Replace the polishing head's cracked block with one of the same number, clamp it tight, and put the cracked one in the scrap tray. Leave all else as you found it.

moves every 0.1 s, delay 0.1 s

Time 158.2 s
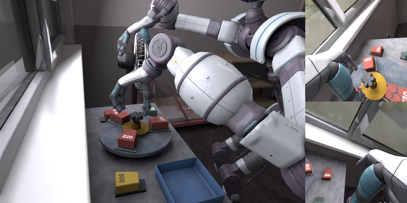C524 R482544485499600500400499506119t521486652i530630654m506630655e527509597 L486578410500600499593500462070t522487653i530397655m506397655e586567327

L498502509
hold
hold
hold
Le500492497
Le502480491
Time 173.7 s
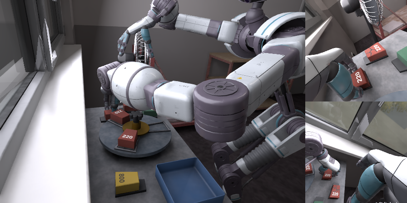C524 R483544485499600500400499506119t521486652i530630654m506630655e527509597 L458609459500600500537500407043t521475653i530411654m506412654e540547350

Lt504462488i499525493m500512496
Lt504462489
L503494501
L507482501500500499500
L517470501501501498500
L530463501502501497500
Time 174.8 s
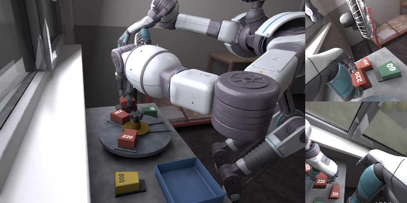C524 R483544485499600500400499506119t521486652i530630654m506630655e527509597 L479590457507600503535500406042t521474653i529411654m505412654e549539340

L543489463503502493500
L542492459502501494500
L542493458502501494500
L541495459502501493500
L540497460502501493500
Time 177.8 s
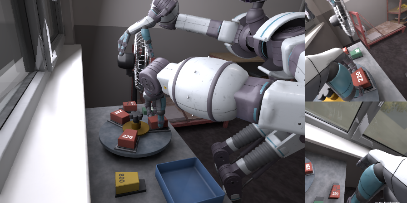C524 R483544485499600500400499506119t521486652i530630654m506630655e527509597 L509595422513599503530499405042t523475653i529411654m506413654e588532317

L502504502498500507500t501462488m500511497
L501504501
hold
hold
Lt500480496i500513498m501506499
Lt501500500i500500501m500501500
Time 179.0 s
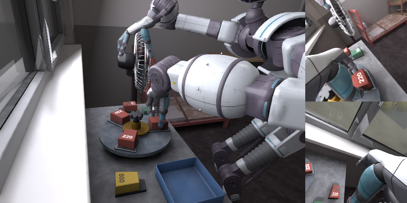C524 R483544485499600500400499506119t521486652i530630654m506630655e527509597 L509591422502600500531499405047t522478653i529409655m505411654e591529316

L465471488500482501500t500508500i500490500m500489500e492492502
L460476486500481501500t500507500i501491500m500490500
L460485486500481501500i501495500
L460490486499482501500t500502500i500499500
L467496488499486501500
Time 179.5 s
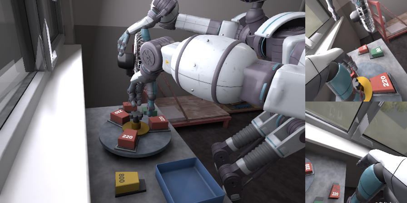C524 R483544485499600500400499506119t521486652i530630654m506630655e527509597 L493579417501600501556500417070t522487653i530396655m505398654e587527317

L475499491499490501500
L487501495500494502500m501500500
L495500498
L500500500500500501500
hold
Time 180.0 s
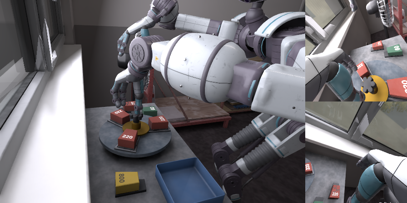C524 R482544485499600500400499506119t521486652i530630654m506630655e527509597 L482578414500600501569500427070t522488653i529397655m506397654e584528318

hold
L503509501
L506517502
L505521503
L501516504
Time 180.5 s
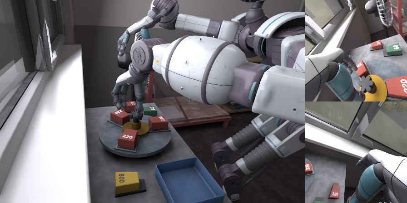C524 R483544485499600500400499506119t521486652i530630654m506630655e527509597 L483582414500600500568500427070t522488653i529397655m506397654e584529318

L495509506
L490504507500499500500
L483501507500496500500
L477501508500493500500t500496500e479502508
L478501513500490500500
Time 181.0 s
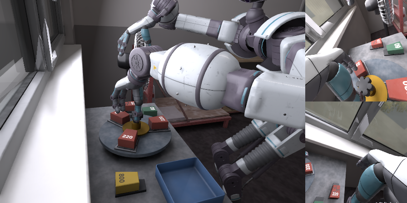C524 R483544485499600500400499506119t521486652i530630654m506630655e527509597 L479585416500600500571500429076t520493653i529397655m506397654e579531321

L483500519500489500500t503492500
L494500522500489501500t505491500
L504500523500489501500t509492501
L515500517500489501500t509497501
L521500510500489500500t509502501
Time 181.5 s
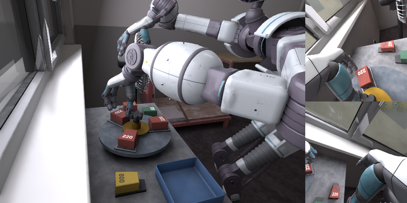C524 R482544485500600500400500506119t521486652i530630654m506630655e527509597 L474586424500600500581500441064t517481653i529397655m506397654e572533324

L523501498500489500500t506505500
L522501489500489500500t503508500
L516501479500489500500t500508500
L509500474500490500500t496509500
L498501471500490500500t493507500
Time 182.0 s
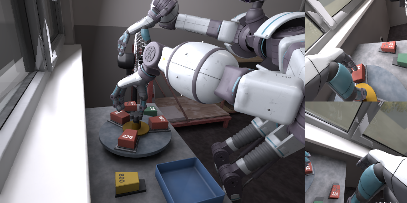C524 R483544485499600500400499506119t521486652i530630654m506630655e527509597 L483586423500600500590500457066t530483653i529397655m506397654e578532321

L489501472500490500500t491504500
L479501478500490500500t489499500e498497500
L474500486500490500500t491494500
L473500499500490500500t494491500
L476500508499490500500t499489500
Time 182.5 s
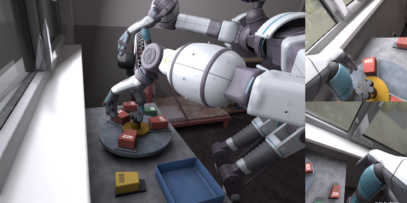C524 R483544485499600500400499505119t521486652i530630654m506630655e527509597 L477586411500600501597500475078t517496653i529397655m506397654e579531320

L484500517499490501500t503489501
L493499521499489501500t508497501i500501500m500501500
L506500521500489501500t509499501i500502500m500502500
L517501518500489500500t508501501i500504500m500504501
L526502510500489500500t506501501i500502500m500501500
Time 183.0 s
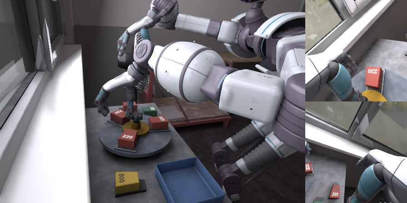C524 R482544485500600500400500506119t521486652i530630654m506630655e527509597 L472586419500600500600500492059t517478653i529398655m506398654e570534325

L529501501500489500500t502496500i500506500m500504500
L528501489500489500500t500489498i500511499m500506499
L524501481500490500500t498486497i500513498m500508499
L515501474499490500500t495490498i500512498m500509499e520490491
L508500470499490500500t487518503i501497501m500501501e519491492
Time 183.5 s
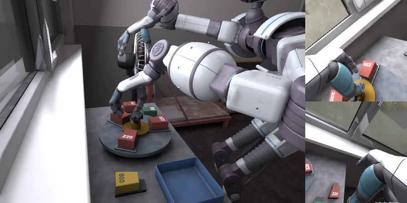C524 R483544486499600500400499506119t521486652i530630654m506630655e527509597 L484586419500600501600500508034t533462651i529410654m506405654e575534323

L503500473t481525504
Lt475526503
Lt473509499
Lt481499498
Lt491495499
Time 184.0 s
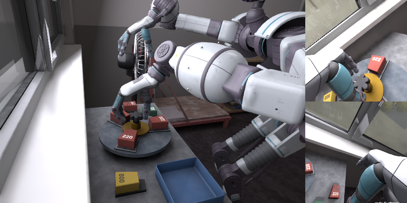C524 R483544484499600500400499505119t521486652i530630654m506630655e527509596 L486586409499600501598501518060t516488653i530408655m506407655e580532320

Lt505492500
Lt510492501
L500499501t510493501
L499499503t510492501
Lt510491500
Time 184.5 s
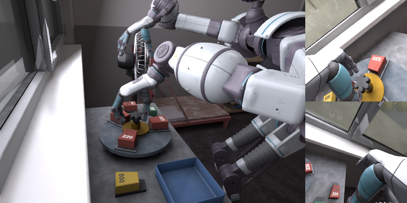C524 R483544485499600500400499505119t521486652i530630654m506630655e527509597 L486586410500600500599500517056t515483653i530407655m506407655e580531320

Lt510490500
L497500503500499500500t511489499
L497500502t510487499
Lt510485499
Lt508489499i500501500m500501500
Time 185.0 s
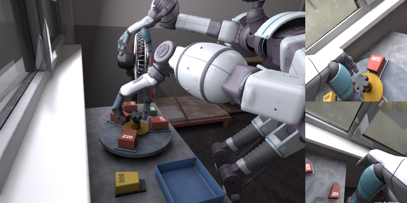C524 R483544485499600500400499506119t521486652i530630654m506630655e527509597 L486586411500600500599500517057t520485654i530407655m506407655e580532320

L498499504500504500500t502495500i500505500m500504500
L501498508500511500500t500497500i500508500m500508500
L504498510500517500500i500510500m500510500
L506499510501520500500t501498500i500506500m500506500
L506499507501518500500i500506500m500506500
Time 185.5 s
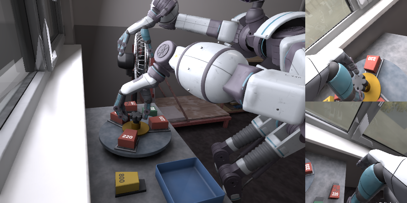C524 R482544485499600500400499506119t521486652i530630654m506630655e527509597 L487586413500600499600500503049t520484654i530415655m506414655e581531320

L503499503501514500500t501489499i500506499m500503499
L501499501501508500500t502475496i499514496m500508497
L501500500t503464492i499522492m500512495
L501500500500504500500t503463490i499524491m500513495
L500500500500508500500t503462489i500527490m501516494
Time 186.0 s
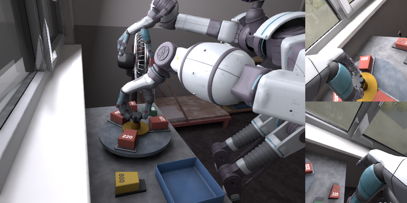C524 R482544485499600500400499506119t521486652i530630654m506630655e527509597 L488586414500600500599500483038t521477653i530419655m505418654e585530318

L500501500500513500500m501515495
L500501500500517500500i499527490
L499501501500520500500m501512496
L499501501500520500500
L499501500501520500500
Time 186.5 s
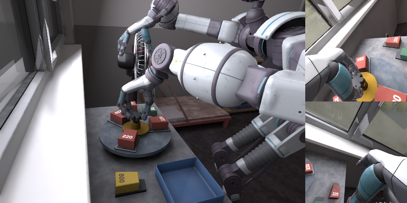C524 R483544485499600500400499506119t521486652i530630654m506630655e527509597 L488586415500600500590500457036t520477653i530420655m505422654e588529317

L498501500501520500500
L498501500500520500500t504464490m501509496
L498501500500520500500t503465491i499526491e494497502
L498501500500519500500
L498501500500518500500t502465491i499525491m501508497
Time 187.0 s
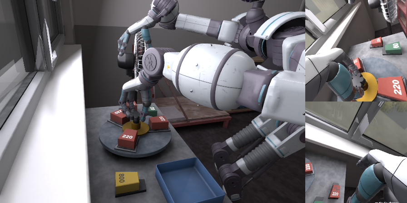C524 R483544485499600500400499506119t521486652i530630654m506630655e527509597 L488586415500600500571500429035t522477653i531420655m505423654e587528317

L498501500500517500500t502466491m501507497
L497501500500516500500i498524491
L497501500500516500500t502467492m501507498
L497501500500517500500
L497501500500517500500
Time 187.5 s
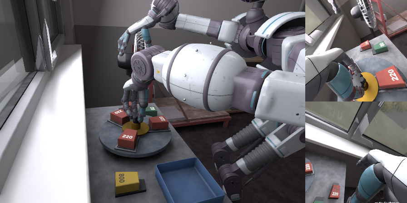C524 R483544485499600500400499506119t521486652i530630654m506630655e527509597 L488586415500600500550500414036t523477653i531420655m505423654e584529318

L497501500500516500500t499467492i499524492m501506498
L497501500500516500500
L497501500500517500500t497468492i499523492m501505498
L497502500500517500500t497469492i498523492
L497502500499517500500t496470493
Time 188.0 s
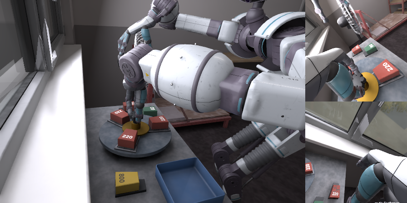C524 R483544485499600500400499506119t521486652i530630654m506630655e527509597 L488586415499600501521501402035t525477653i531419655m505423654e578532321

L497501500499517499500m501504498e483502507
L498501500499517499500
L498501500499517500500
L498501500499517500500t498474494
L498501500499513500500t498475494i499522493
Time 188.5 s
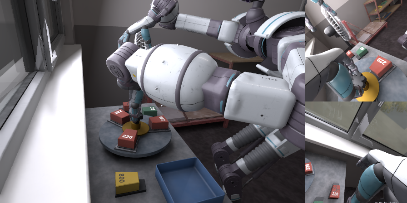C524 R483544485499600500400499506119t521486652i530630654m506630655e527509597 L488586416500600501496501400032t523474653i530419655m505425654e572533324

hold
L498501500500503500500i499523492m501502499
hold
hold
Lt496482496i499517495
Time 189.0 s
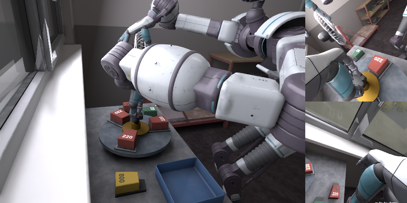C524 R483544485499600500400499506119t521486652i530630654m506630655e527509597 L488586416500600501486501401032t524474653i530419655m506425654e570534325

Lt499495499i500505499m500501500
L498500499499501500500t500501500i500499500m500499500
hold
Lt499501500m500498500
Li500500499
Lt499503500i500498500m500496500
L500501500500499500500t498506500i499492499m500489500
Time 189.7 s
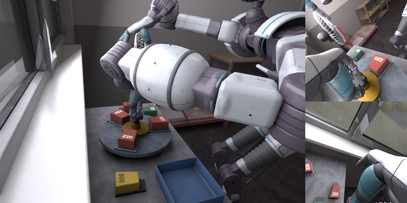C524 R483544485499600500400499506119t521486652i530630654m506630655e527509597 L487586416500600500485500401037t525477653i531416655m506423654e569534325

L500501500500493500500t497508500i499487499m500482500
L500501500500486500500t497508500i499487499m500484500
L501500499500482500500t498504500i500494500
L501500499500481500500t499500500
L501500499500481500500t499498500
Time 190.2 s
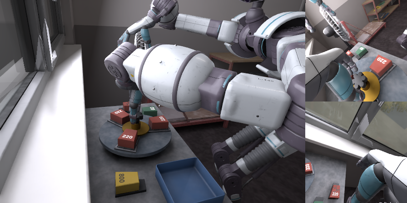C524 R483544485499600500400499506119t521486652i530630654m506630655e527509597 L487586415500600500504500400063t522486653i530402654m506403654e575533323

L500500499500481500500t500497500m500500501
L500500499501482500500t500497500e516492493
L500500499501482501500
L501500500500481501500t500498500
L501500500500481500500
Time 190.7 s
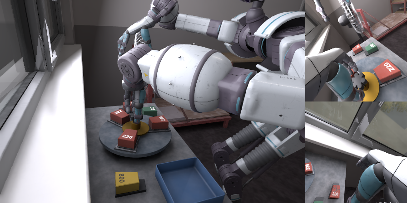C524 R482544485499600500400499506119t521486652i530630654m506630655e527509597 L487586415500600500532500405060t522482653i530402655m505403655e580531320

L501499500500481500500
L500499500500482501500
L501500500500482501500t500499500
L501500499500482501500
L501500500500481500500
